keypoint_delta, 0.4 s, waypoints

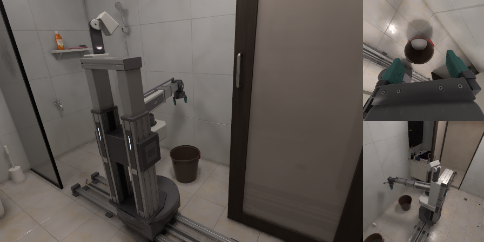R -39 552 1839, 4 99 10, 93 -7 35, 94. Base. Camera 1228, -2 37 93, 100 5 0

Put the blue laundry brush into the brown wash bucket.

R500402499500501502500500502 B500500500
